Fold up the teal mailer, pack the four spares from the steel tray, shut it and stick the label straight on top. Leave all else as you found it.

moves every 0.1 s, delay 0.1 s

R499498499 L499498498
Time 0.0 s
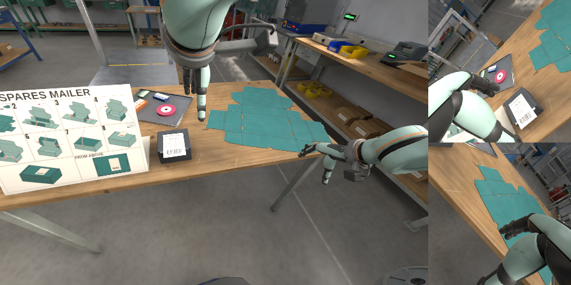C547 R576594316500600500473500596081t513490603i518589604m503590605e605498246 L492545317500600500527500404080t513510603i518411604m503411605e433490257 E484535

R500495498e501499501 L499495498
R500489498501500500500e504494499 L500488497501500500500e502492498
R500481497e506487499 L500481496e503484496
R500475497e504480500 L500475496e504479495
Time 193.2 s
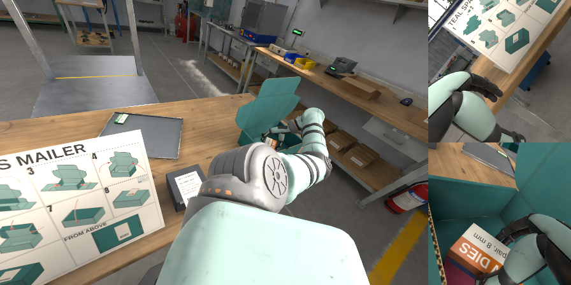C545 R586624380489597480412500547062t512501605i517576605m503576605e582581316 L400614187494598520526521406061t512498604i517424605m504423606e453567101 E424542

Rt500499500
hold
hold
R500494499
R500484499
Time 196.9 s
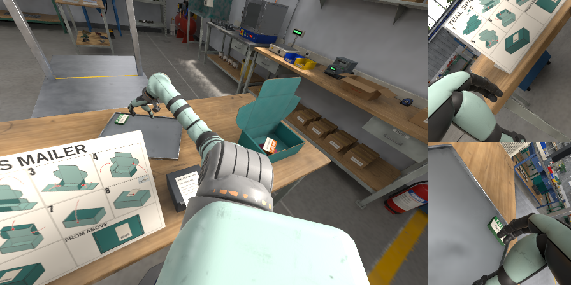C545 R431617399501597523400500504068t512499605i517579605m503579605e503597346 L400615187494598520526521406061t512498604i517424605m504423606e453567100 E424542

R450503516506498501500
R450505515505499500500
R462504510504499500500
R483500504503499501500
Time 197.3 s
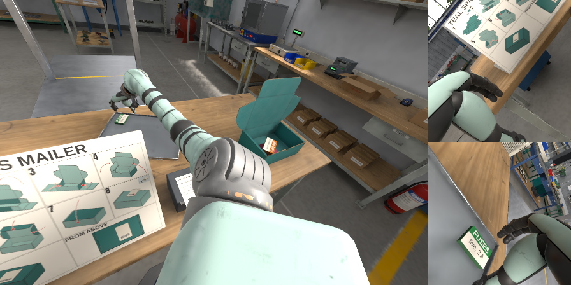C545 R409619406501596529400500502068t512499605i517579605m503579605e483586345 L400615187494598520526521406061t512498604i517424605m504423606e454567100 E424542

hold
hold
hold
R501510498t500504500i500494500m500495500
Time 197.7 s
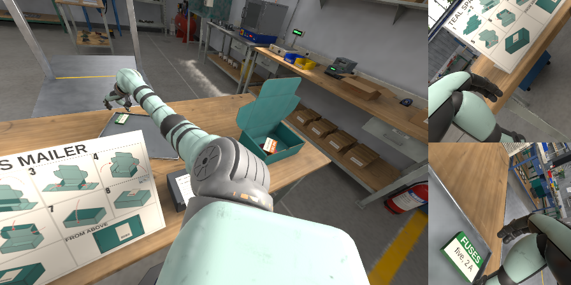C545 R407619407500595531400500501068t512499605i517579605m503579605e482586345 L400614187494598520526521406061t512498604i517424605m504423606e453567100 E424542

R501520497
R501520497t500504500i500495500m500495500
R501516498t500504500i500496500m500495500
R501514499t500504500
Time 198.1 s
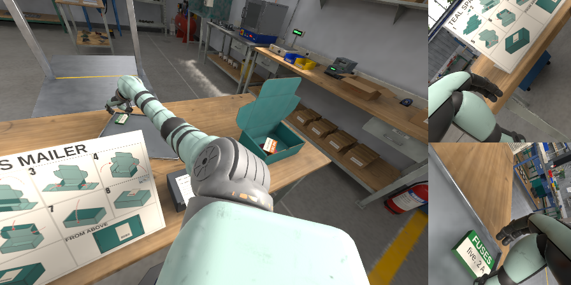C545 R407627406500595531400500501058t512503605i517573605m503574605e482588344 L400615187494598520526521406061t512498604i517424605m504423606e454567100 E424542

R501512499t500504500m500498500
R501506499t500502500i500497500m500499500
Rt501508500i500494500m500497500
Rt500501500i500499500m500499500
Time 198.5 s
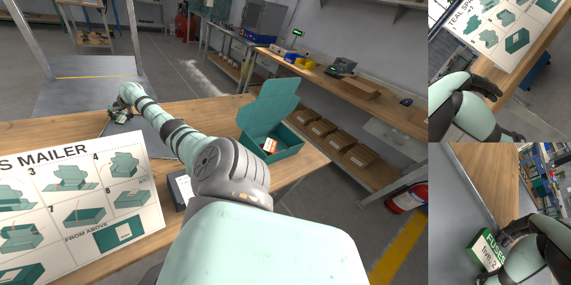C545 R407632406500595531400499501051t512507605i517570605m503571605e482589343 L400615187494598520526521406061t512498604i517424605m504423606e454567100 E424542

Ri500502500m500501500
Rt500501500i500498500m500497500
Rt500504500i500495500m500495500
Rm500495500
Rt500504500i500495500m500495500
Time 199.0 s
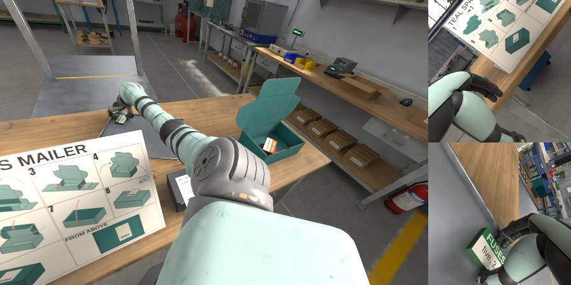C545 R407632406500595531400499501043t513511605i517566605m503567605e482589343 L400615187494598520526521406061t512498604i517424605m504423606e454567100 E424542

Rt500504500i500495500m500495500
Rt500504500i500495500m500495500
Rt500501500i500499500m500499500
Rt500507499i500497499m500499499
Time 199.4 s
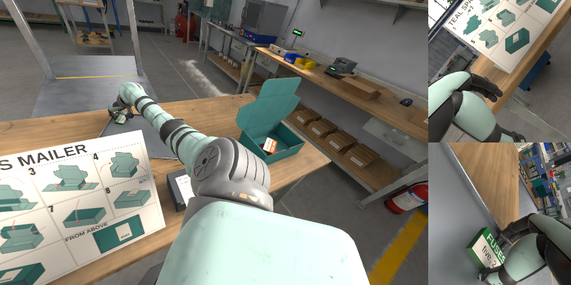C545 R407632406500595531400499501038t513512605i517563605m503563606e482589343 L400615187494598520526521406061t512498604i517424605m504423606e454567100 E424542

Rt501512498i500494499m500497499
Rt501515497i500492498
Rm500495499
Rt500514497i500490498m500493498
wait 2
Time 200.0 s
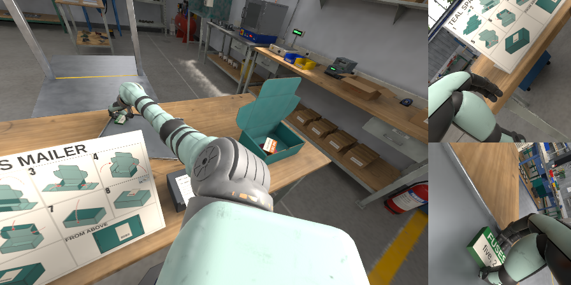C545 R407632406500595531400499501035t513515604i517562605m503563605e482589343 L400615187494598520526521406061t512498604i517424605m504423606e454567100 E424542

R501488499
R505478499
R521475494499501500500
R540477488e540524503
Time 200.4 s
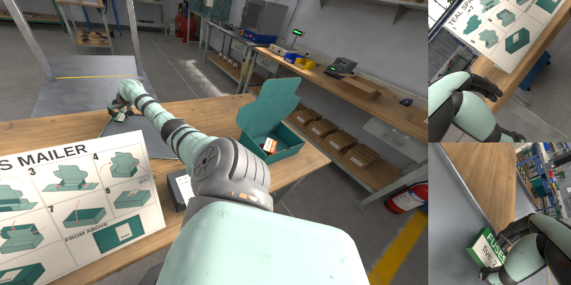C545 R409626406500595531400500501035t513514604i517562605m503562605e487591345 L400615187494598520526521406061t512498604i517424605m504423606e454567100 E424542

R550482484498501500500
R552487483497502500500
R552490483497502500500
R552492483497502500500
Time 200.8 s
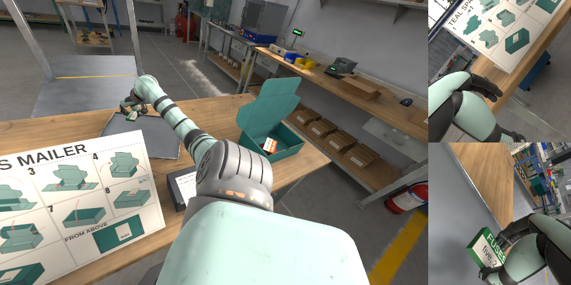C545 R430619398500596529400499504035t512514604i517562605m503562605e509601344 L400614187494598520526521406061t512498604i517424605m504423606e453567100 E424542

R552493482497501499500e546510493
R552494482497501499500
R552495482497502500500
R552496482497502500500e545503486
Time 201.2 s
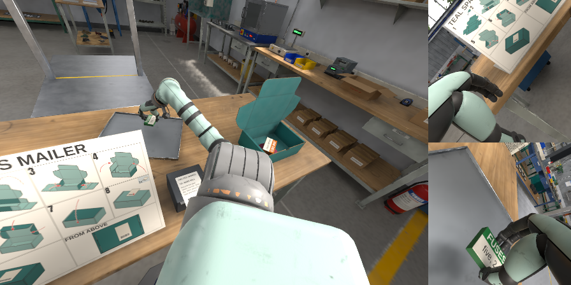C545 R452616391501597526400499506035t512514604i517562605m503562605e531604340 L400614187494598520526521406061t512498604i517424605m504423606e453567100 E424542

R552496482497501499500e543502483
R552496482497501499500e543500481
R553497482497502500500e543499478
R553497482497502500500e541498475
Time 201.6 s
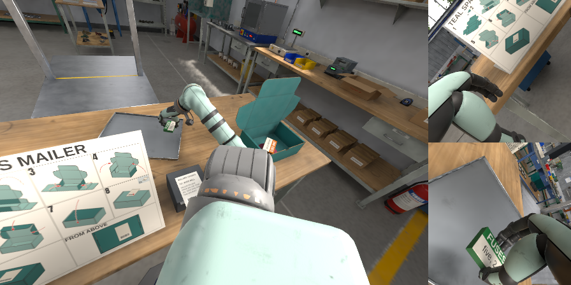C545 R475615382501597523400499509035t512514604i517562605m503562605e550605331 L400615187494598520526521406061t512498604i517424605m504423606e453568101 E424542

R552497481497501499500e539496473
R552498481497501499500e537494470
R552498482497502500500e535494467
R553498482497502500500e532493466
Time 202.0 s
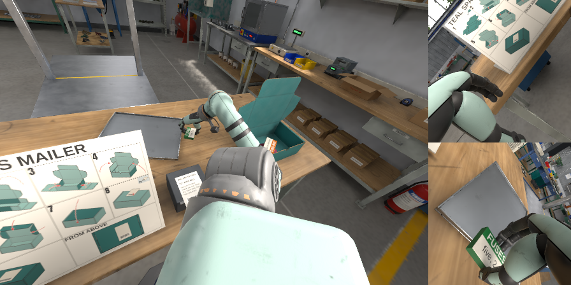C545 R497615374502598520401499511035t512514604i517562605m503562605e566604317 L400615187494598520526521406061t512498604i517424605m504423606e453568101 E424542

R553498482497502500500e530491464
R552497483497502500500e527489464
R552491485499503499500e524486466
R552484490501505499500t502515498m500495499e522484469
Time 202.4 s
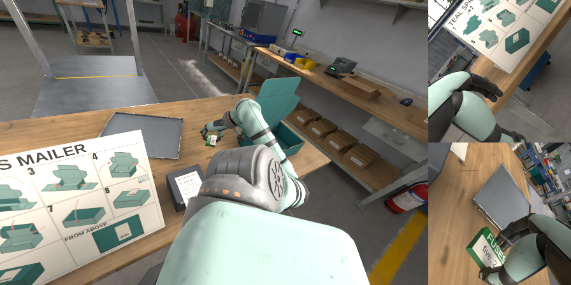C545 R520613366502599517401499514035t512514604i517562605m503562605e578600301 L400615187494598520526521406061t512498604i517424605m504423606e453568101 E424542

R553483495502506499500e519484473
R553485500502507499500e515485478
R553486506502507499500e512485485
R553488512502506499500e509487492
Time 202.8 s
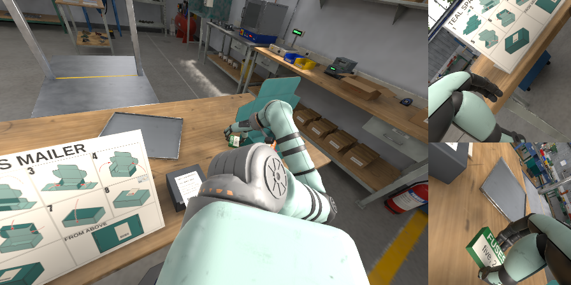C545 R543606365505598520403500523035t513514605i517562605m503562605e584593291 L400614187494598520526521406061t512498604i517424605m504423606e453568101 E424542

R551492518502506499500e506490501
R549494522503507498500e503493507
R545496521503507498500
R543498518503507498500
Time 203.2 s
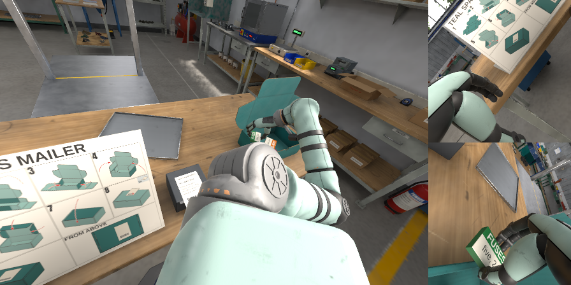C545 R565603372508597523405500532035t513514605i517562605m503562605e586589293 L400614187494598520526521406061t512498604i517424605m504423606e453568101 E424542

R542502516504507498500
R540509514504507498500
R530521510503508498500e491515504
R519529506503507498500t500515497m501495499e486523501
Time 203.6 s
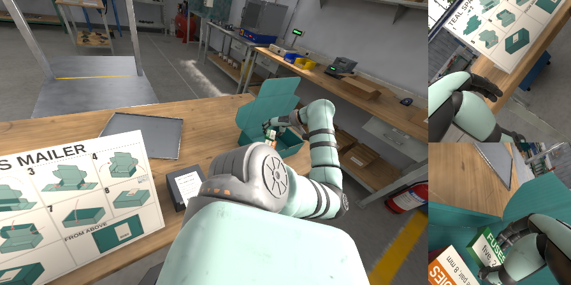C545 R582607379512596526409500542035t513514605i517562605m503562605e584591295 L400615187494598520526521406061t512498604i517424605m504423606e452568101 E424542

R510526503502504499500
R503518501
R500514500
R500512500
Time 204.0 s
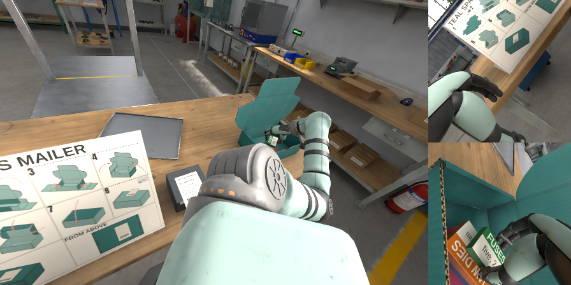C545 R586617380514595527411499546035t513514605i517562605m504562605e580597295 L400615187494598520526521406061t512498604i517424605m504423606e452568101 E424542

R500507500
hold
hold
hold
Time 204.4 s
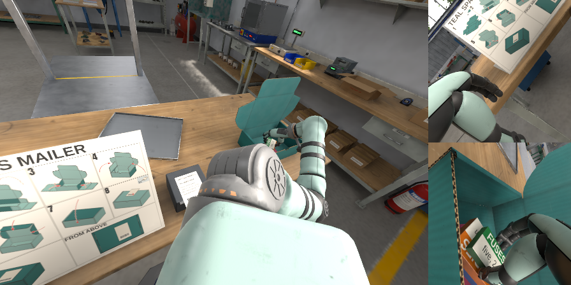C545 R586620380514595527411500546035t513514605i518562605m504562605e580599295 L400615187494598520526521406061t512498604i517424605m504423606e452568101 E424542

Rt500507499i500495499m500497499 Lt500494500i500506500m500505500
Rt499500500i500499500m500499500 Lt500489500i500511500m500511500
Rt500499500i500501500m500501500 Lt500493500i500506500m500508500
Rt500499500i500502500m500502500 Lt500495500i500503500m500501500
Rt500499500i500503500m500503500 Lt500499500i500502500m500502500
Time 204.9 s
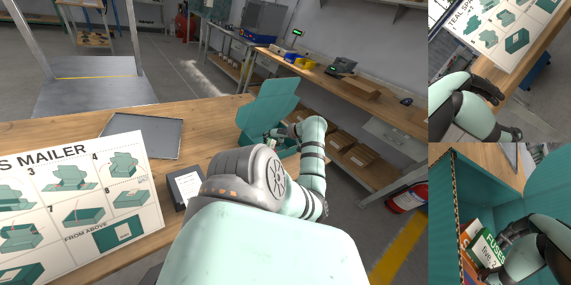C545 R586620380514595527411500546039t513512605i518563605m504564605e580599295 L400615187494598520526521406045t513489605i517432605m504431606e452568101 E424542

Rt500498500i500503500m500503500 Li500501500m500501500
Rt500493500i500508500m500508500 Lt501494499i500505499m500504499
Rt500494500 Lt500499500i500502500m500503500
Lt500496500i500503500m500502500
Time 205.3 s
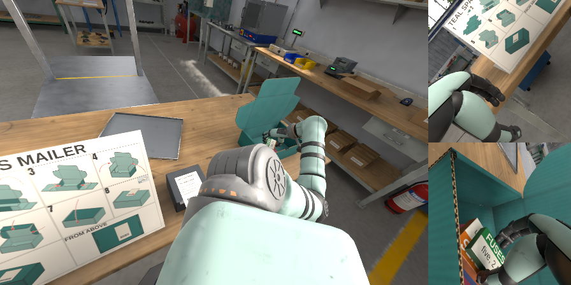C545 R586620380514595527411500546051t513507605i518570605m504571605e580599295 L400615187494598520526521406038t513486604i517436605m504434605e452568101 E424542

Rt500499500i500502500 Lt500491499i500506499m500504499
Lt499500500i501499500m500501500
Lt500503500
R500493500 Li500496501
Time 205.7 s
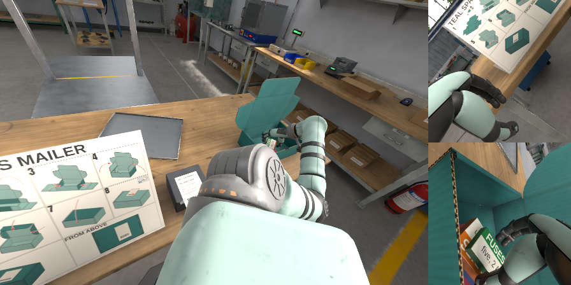C545 R586620380514595527411500546054t513506605i518572605m504572605e580599295 L400615187494598520526521406035t513484604i518437605m504436605e452568101 E424542

R500484500
R501481500498497500500 L502496499500504500500
R501484500494491502500 L505491499499512500500
R501487500491486503500 L507488499498517500500
